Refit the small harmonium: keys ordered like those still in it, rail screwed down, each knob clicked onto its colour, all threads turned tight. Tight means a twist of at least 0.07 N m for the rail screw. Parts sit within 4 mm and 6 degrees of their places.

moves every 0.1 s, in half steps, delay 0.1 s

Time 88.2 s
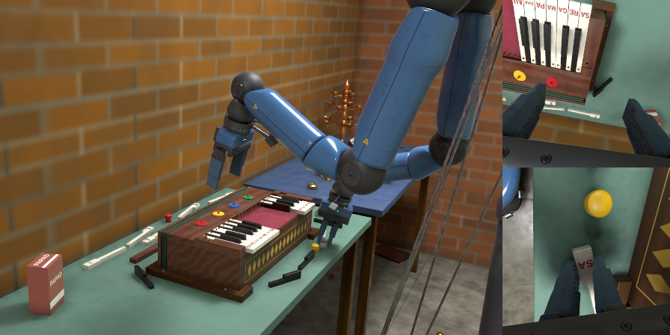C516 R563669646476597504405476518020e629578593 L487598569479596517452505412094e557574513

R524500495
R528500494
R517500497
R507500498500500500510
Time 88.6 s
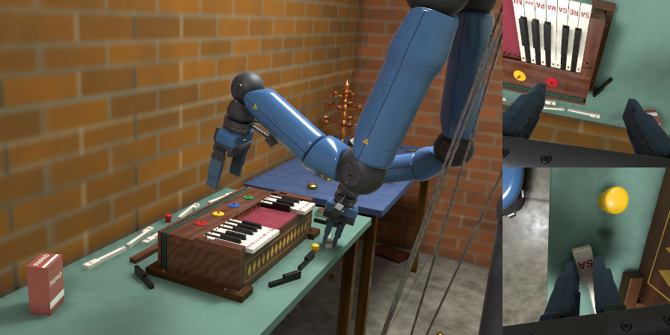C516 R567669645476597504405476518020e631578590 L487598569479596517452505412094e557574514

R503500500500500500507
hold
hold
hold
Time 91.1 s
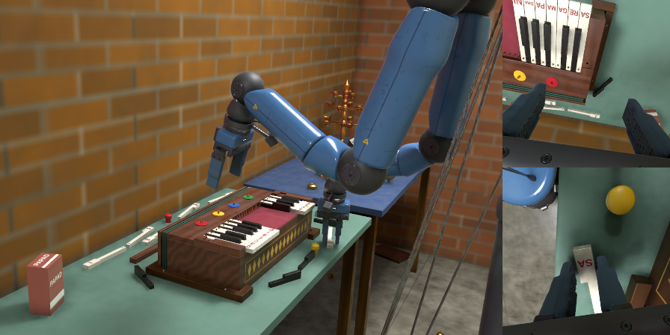C516 R568668645500600500402500518027e624577597 L487598568479596517452505412094e557574513

R500500500499500501473
hold
hold
hold
hold
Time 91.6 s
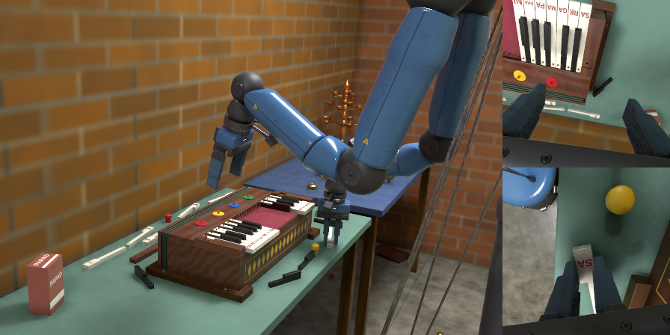C516 R568668645500600499402500518020e624577597 L487598569479596517452505412094e557574513

hold
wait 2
R500480500
R500458500
R499438499
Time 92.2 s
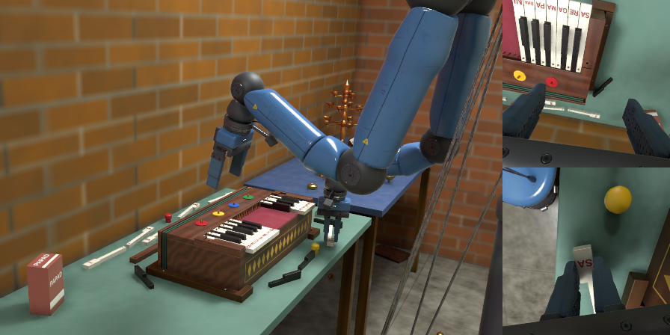C516 R568665645499600500402500518020e624577597 L487598569479596517452505412094e557574513

R497420494500496500500
R491410492500492500500
R489406489500490500500
R484412485500488497500
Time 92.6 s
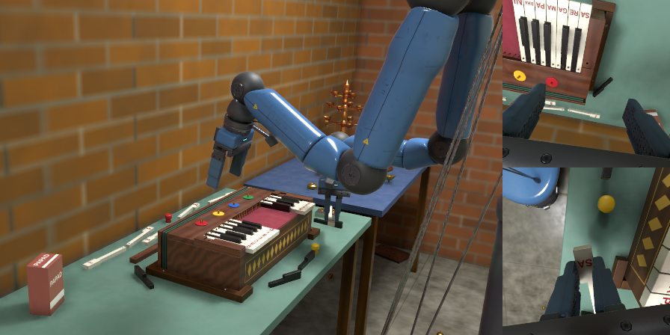C516 R566647644499600500401499514020e628578593 L487598568479596517452505412094e557574514

R478422479500484497500
R468442472500476500500
R460464467499470501500
R456480462499468499500
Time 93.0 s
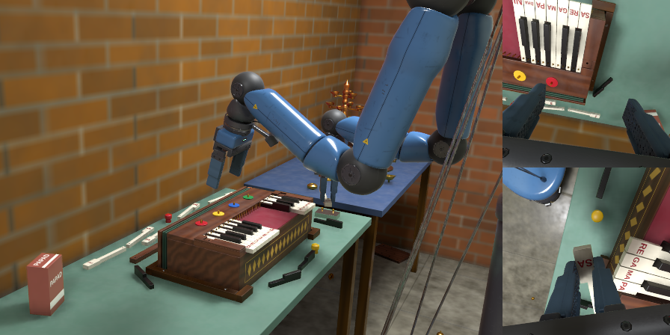C516 R561632638500600500400500499020e628578593 L487598569479596517452505412094e557574514

R456490460499466499500
R454496458499464501500
R454498458499464501500
R454498458500466500500
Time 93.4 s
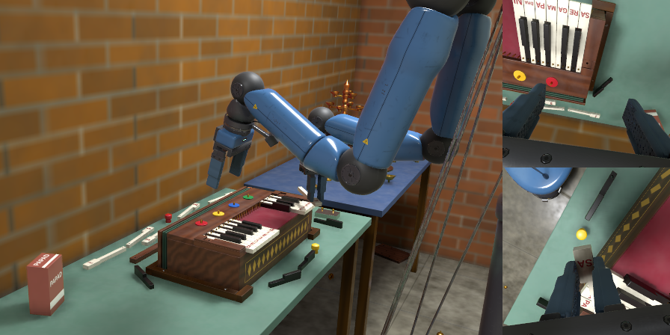C516 R550630629500600500404500472020e623577595 L487598569479596517452505412094e557574514

R454498458500466500500
R454500458499464501500
R454500458499464501500
R454498458500466500500
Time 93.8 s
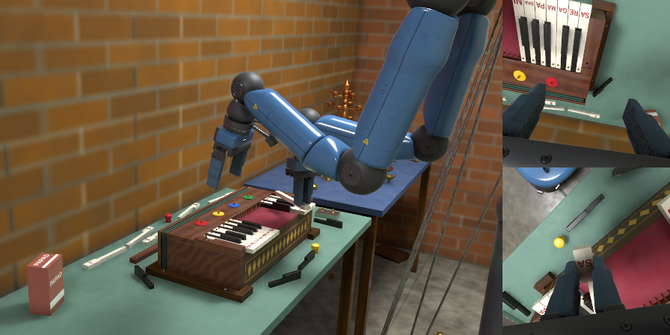C516 R540630620500600500415500447020e617577596 L487598569479596517452505412094e557574514

R454498458500466500500
R454500458500464500500
R456500460499464501500
R456498460499466501500
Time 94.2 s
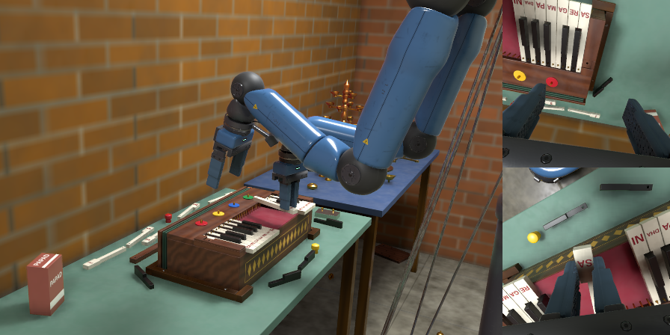C516 R529630611501600500433500426020e609575596 L487598569479596517452505412094e557574514

R458500462500468500500
R467506471500476500500
R478512479500484500500
R489514489499490501500
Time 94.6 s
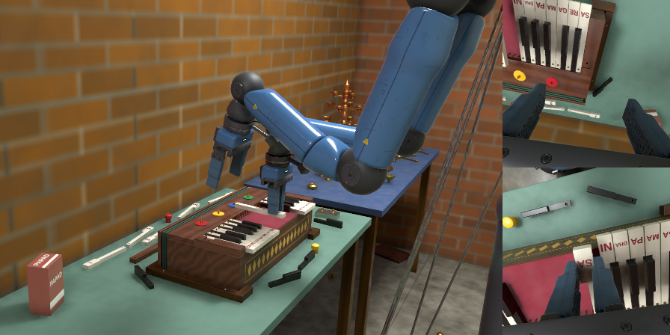C516 R521631604501600500450500413020e601573595 L487598568479596517452505412094e557574514

R497512497
R501506501
R501502501
hold
